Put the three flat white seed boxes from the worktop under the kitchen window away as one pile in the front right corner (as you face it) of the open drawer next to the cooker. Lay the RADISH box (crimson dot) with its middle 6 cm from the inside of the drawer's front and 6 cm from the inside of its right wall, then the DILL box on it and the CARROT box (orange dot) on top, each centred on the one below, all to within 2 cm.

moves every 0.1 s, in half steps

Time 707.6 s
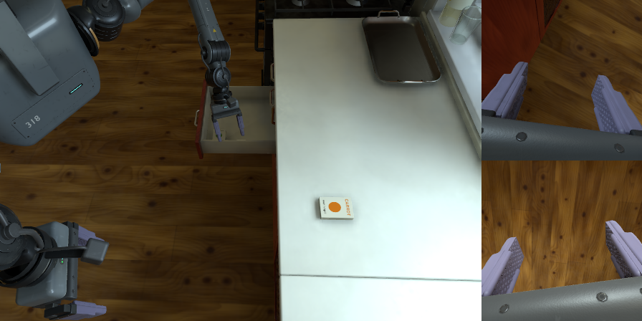C557 R440631282515599506523503403094e356568297 L486732422516581443404500473074e456630520

L525432422500488500500
L525432422500488500500
L525432422498488500500
L525432422498488498500
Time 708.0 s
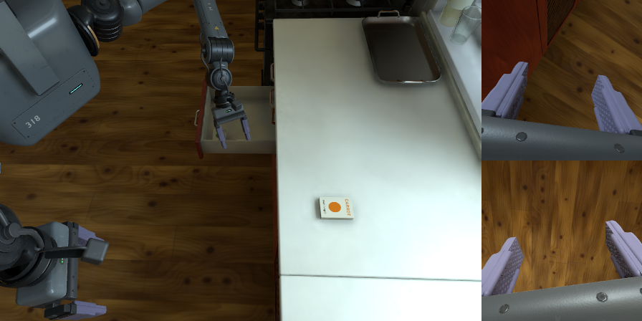C557 R440631282515599506523503403094e356568297 L492717405522580445407500464074e462633514

L527432421500488498500e551514448
L527432421500488500500e555508436
L529432421500488500500e557502429
L533436423500484500500
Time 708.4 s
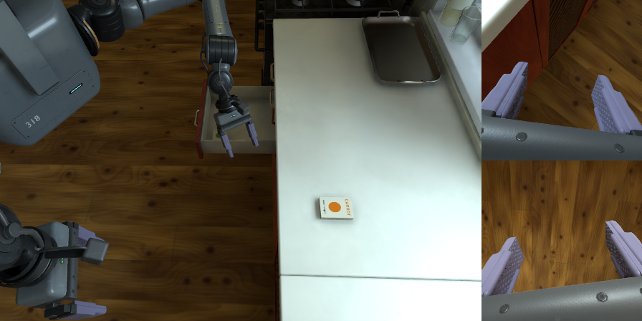C557 R440631282515599506523503403094e356568297 L498701387528580447411501455074e474635501

L539440422500480500500
L548448423500476498500
L558454423500470498500
L565462428498466498500e536486398
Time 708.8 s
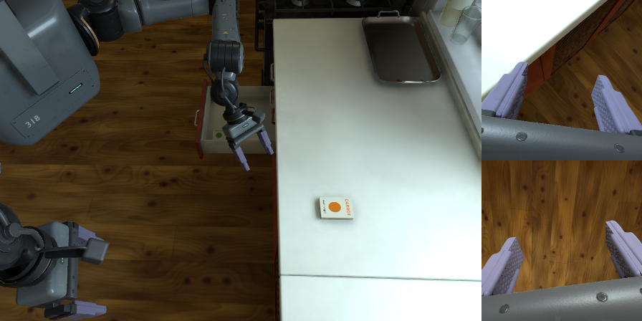C557 R440631282515599506523503403094e356568297 L510690370538580453422500437074e485635479

L567470432498464498500
L568480442500464498500
L569488448500464498500
L570496454500462498500
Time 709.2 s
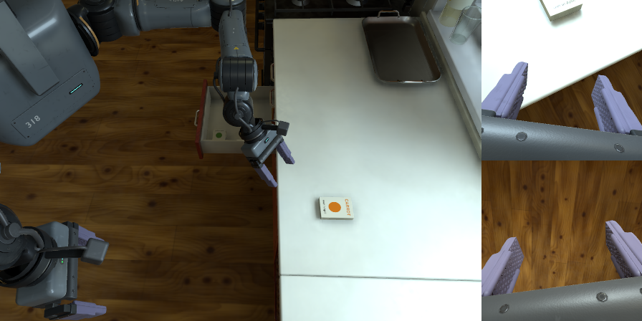C557 R440631282515599506523503403094e356568297 L525686357551579465443500418074e490632457

L569500458500462498500
L567502460500462498500
L568504464500464498500
L570506464500464498500
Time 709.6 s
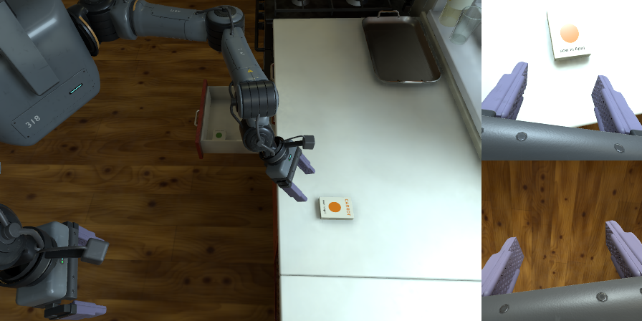C557 R440631282515599506523503403094e356568297 L540686348559578481468500405074e489631437

L568506464500462498500
L564512467499466496500
L561524471500472498500
L550534483500478498500
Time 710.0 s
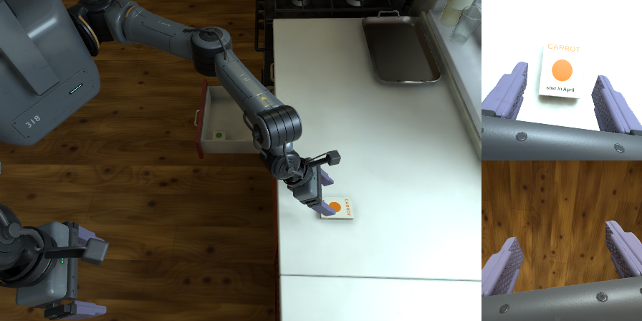C557 R440631282515599506523503403094e356568297 L554689340563578495492500400074e481630413

L535538491
L522534499500496498500
hold
hold
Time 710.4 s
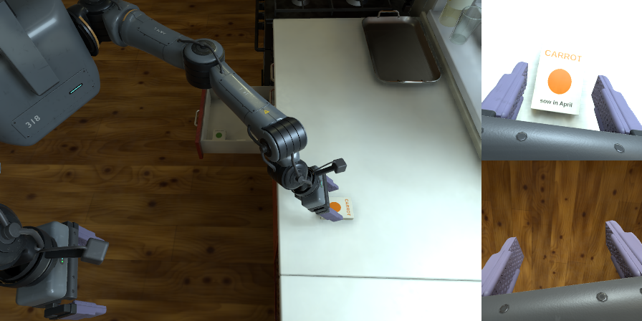C557 R440631282515599506523503403094e356568297 L557694340563577497496500400074e476632406

L502502502
hold
hold
L506516499500502500497
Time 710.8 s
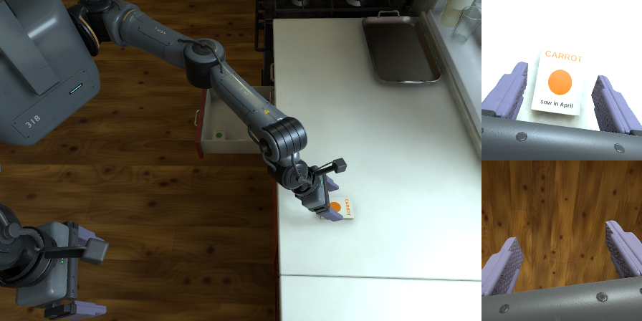C557 R440631282515599506523503403094e356568297 L558695340564577497496500400074e477633406

L512530500
L510530501
L510520501500500500497
L506512499
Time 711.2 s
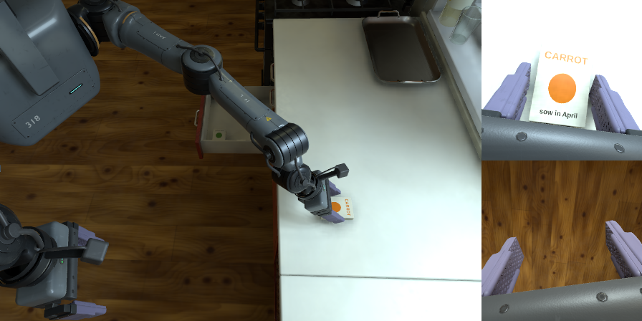C557 R440631282515599506523503403094e356568297 L560701340563577497495500400068e475636404

hold
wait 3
L500500500500500500497
L500500500500500500497
hold
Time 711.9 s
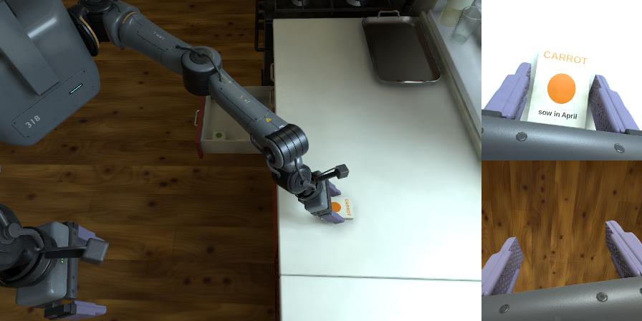C557 R440631282515599506523503403094e356568297 L560701340563577497495500400065e474636403

hold
L500500500500500500497
hold
L500500500500500500497
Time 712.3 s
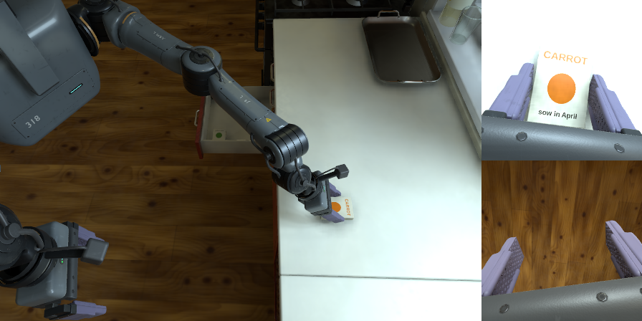C557 R440631282515599506523503403094e356568297 L560701340563577497495500400062e474636403

hold
L500500500500500500497
hold
L498494500
L490468501
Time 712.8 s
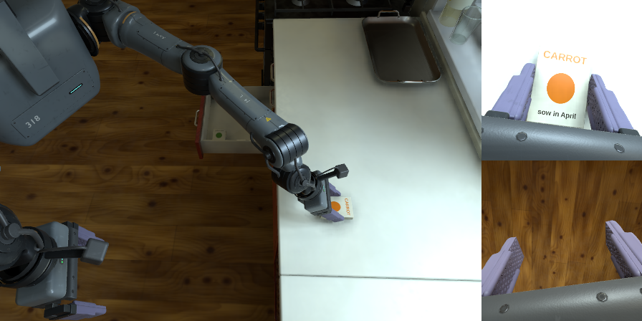C557 R440631282515599506523503403094e356568297 L559700340563577497495500400059e475636404

L482442505500504500500
L469444510500512500500
L458458520500518500500
L449468527500522500500
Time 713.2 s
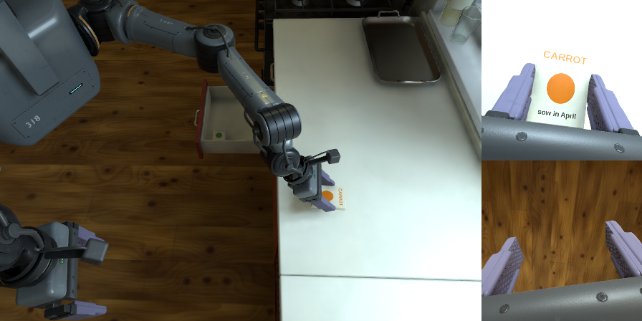C557 R440631282515599506523503403094e356568297 L552688343563577490485500401059e483631417

L440480531500530500500
L432494534500536502500e529500605
L429502538500536502500e521502602
L427502539500538502500e512504599
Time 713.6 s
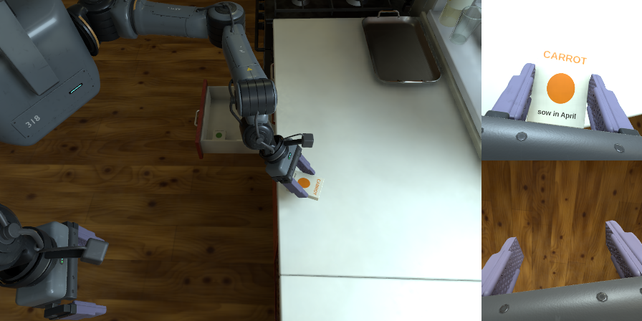C557 R440631282515599506523503403094e356568297 L537687351558577474459500409059e489630440

L425504541500538502500
L425504543500538500500
L426510547500538500500
L425514553500538502500
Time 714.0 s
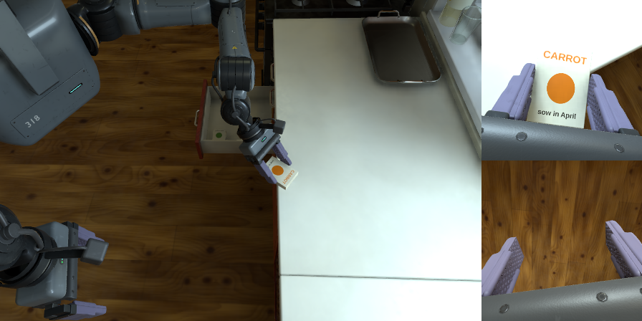C557 R440631282515599506523503403094e356568297 L520688361549577459435500424059e489632461

L426520559500538502500
L427530567500538502500
L432538572500536502500
L438544575500532500500
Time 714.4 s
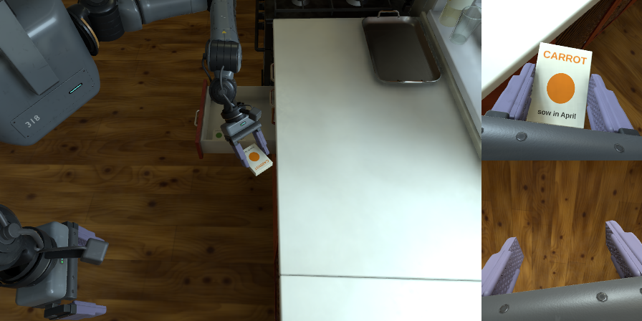C557 R440631282515599506523503403094e356568297 L505694377536577447417501444059e483635485

L447552580500528500500
L455558581500524502500
L463564582500518502500
L469566581498514500500
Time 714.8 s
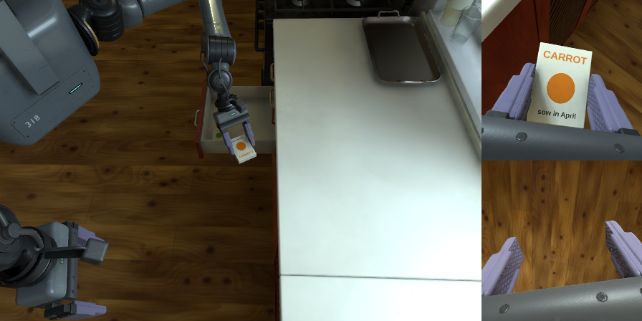C557 R440631282515599506523503403094e356568297 L495708395527577443409500458059e471635505

L471566583498514500500
L473566583500514500500
L475566582500514500500
L475566582500512500500
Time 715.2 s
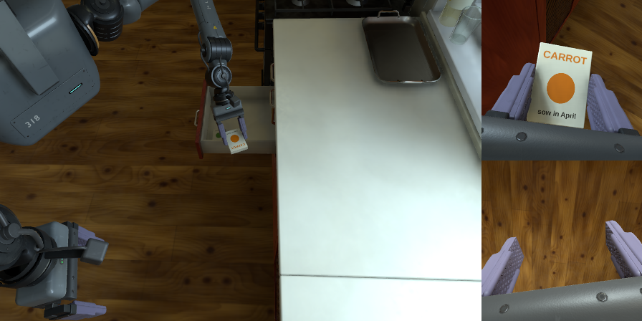C557 R440631282515599506523503403094e356568297 L490723413521577440405500468059e459631517

L473566583500512500500
L473566581500514500500e473490520
Re502504502 L473566581500512500500e478496515
L473566583500512500500
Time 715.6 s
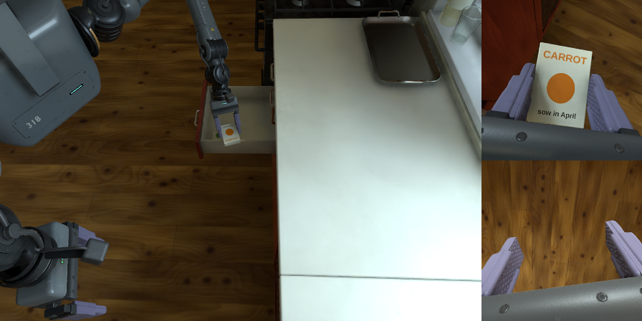C557 R440631282515599506523503403094e356569297 L484737432515577438403501477059e453629522

L473566583500512500500
L473568583500512502500
L473566581500514500500
L473566581500514500500
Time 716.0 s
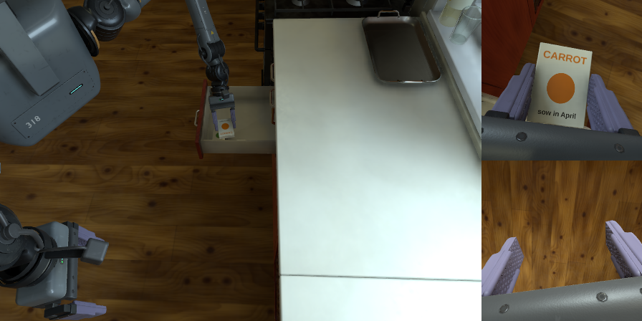C557 R440631282515599506523503403094e356569297 L478752450508577437401500488059e452629522

L473566583500512500500
L473566583500512500500
L473568581500512500500
L475570578502512500500
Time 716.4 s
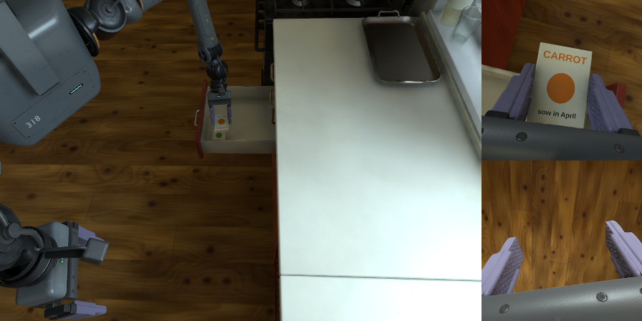C557 R440631282515599506523503403094e356569297 L472768469502577436400500498059e456636519

L476578570502510500500
L476584556500508500500
L479586535500506500500
L483582521
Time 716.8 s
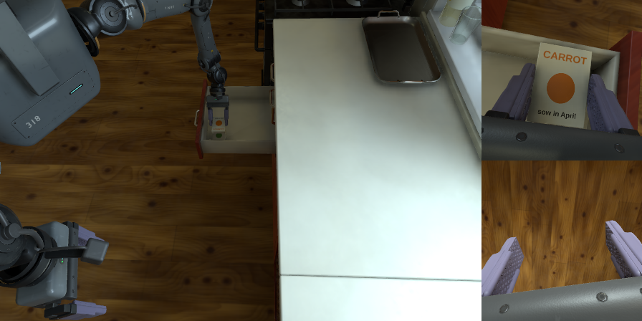C557 R440631282515599506523503403094e356569297 L467786480498577436400500504059e459654512

L489564508
L492544503502500500500
L498522500
L502506500
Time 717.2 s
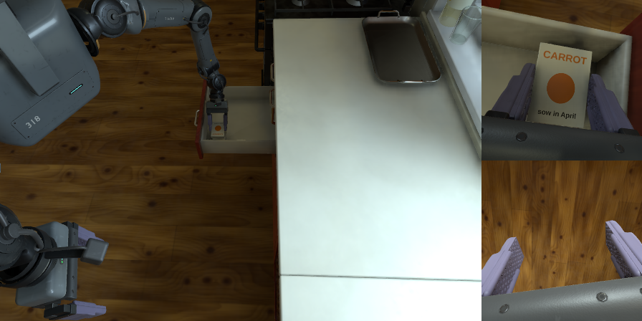C557 R440631282515599506523503403094e356569297 L466794480498577437400500504059e457665508

hold
hold
L498518500
L498534500
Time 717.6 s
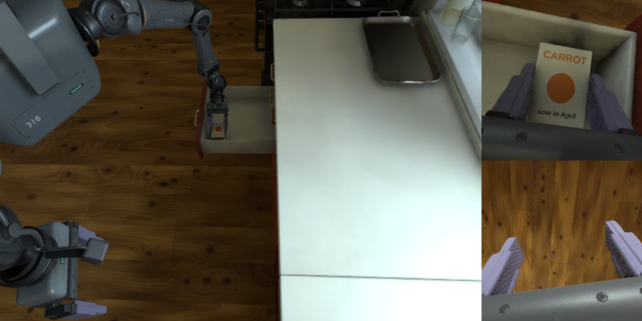C557 R440631282515599506523503403094e356569297 L466796480498578437400500504059e457667507

L496536499
L498532498
L498526500
L498518500
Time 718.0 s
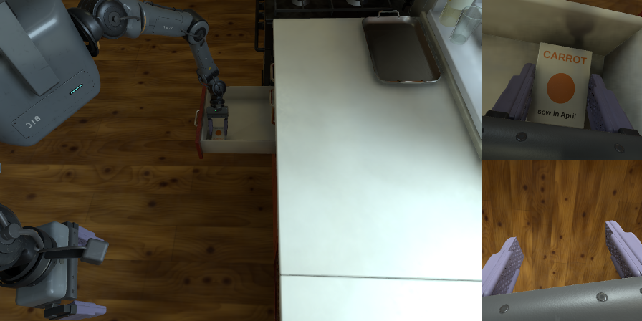C557 R440631282515599506523503403094e356569297 L465804480498577437400500504059e453675504

hold
hold
L502500502
hold
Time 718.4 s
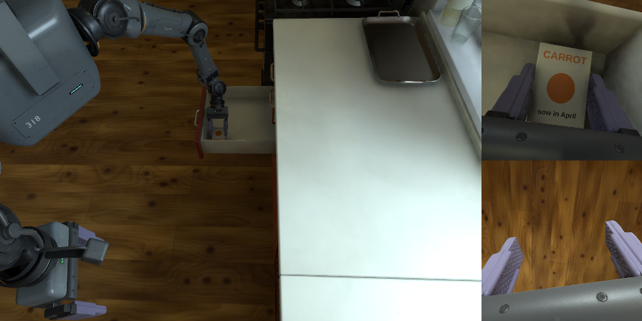C557 R440631282515599506523503403094e356569297 L465804480498577437400500504059e453676504

L500500498500502500515
L500500500
hold
hold
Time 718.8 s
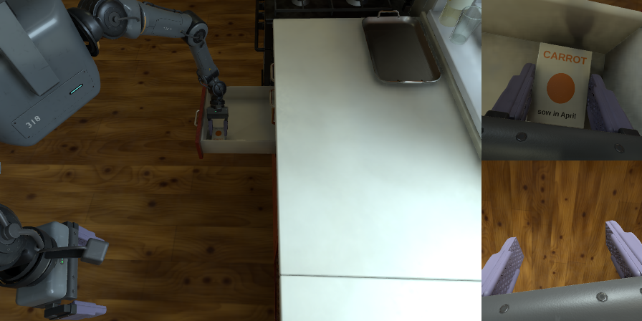C557 R440631282515599506523503403094e356569297 L465804480497577437400500505063e453676504

hold
hold
L500496500
L503470504
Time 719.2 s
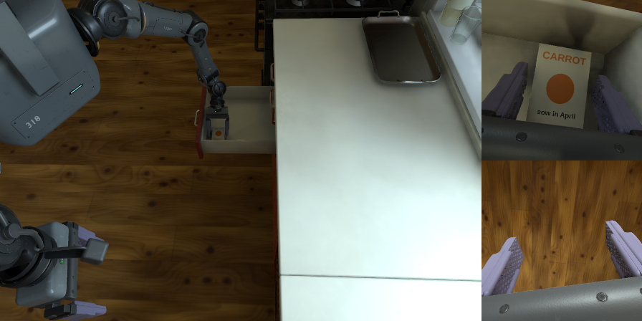C557 R440631282515599506523503403094e356569297 L465803480497577437400500505074e453676504

L505438509
L509412519
L507400523
L510398529498500500500
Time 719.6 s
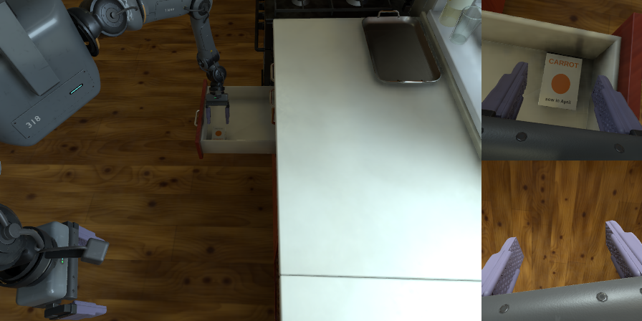C557 R440631282515599506523503403094e356569297 L467783484498578437400501504074e459656512

L513402533
L513410535
L515420532
L512440525
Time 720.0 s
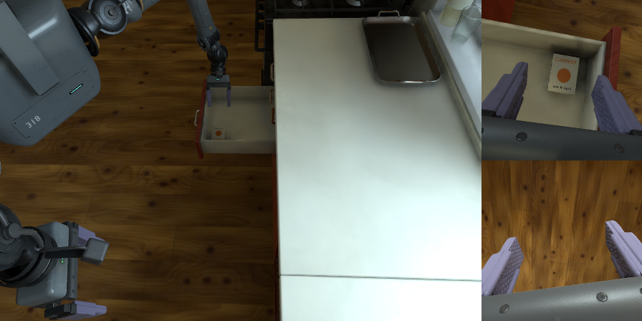C557 R440631282515599506523503403094e356569297 L470764492498578437400501504074e455635521

L506460517
L503480508
hold
hold
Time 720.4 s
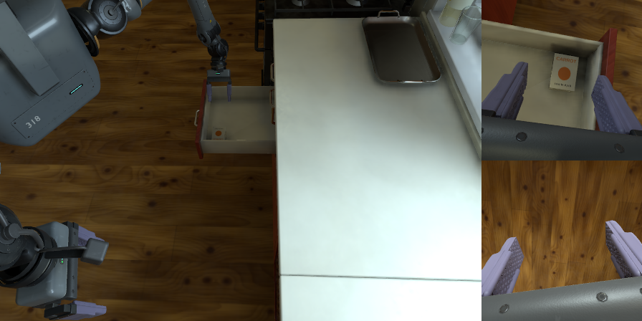C557 R440631282515599506523503403094e356569297 L470760493498577437400501505074e452630522

hold
hold
hold
hold
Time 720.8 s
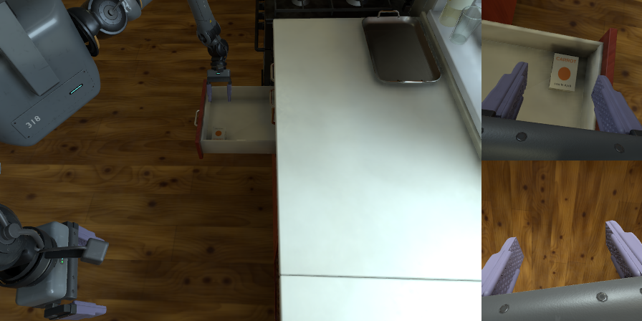C557 R440631282515599506523503403094e356569297 L470760493498577437400501505074e452631522

hold
hold
hold
hold
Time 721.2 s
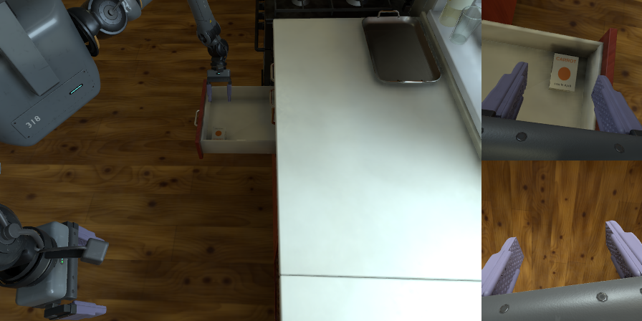C557 R440631282515599506523503403094e356569297 L470760493498577437400501505074e452631522

done
